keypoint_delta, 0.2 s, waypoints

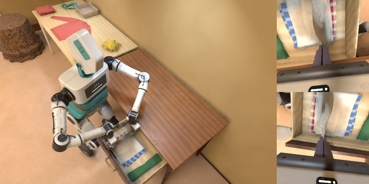R -163 1350 597, 1 100 5, 61 4 -79, 2. L 0 1379 722, -1 100 4, -60 -4 80, 2. Base. Camera 2118, 3 77 64, 100 -3 0

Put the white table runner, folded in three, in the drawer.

R510516487497500503503500495 L508515488506500496500500503 B500500500
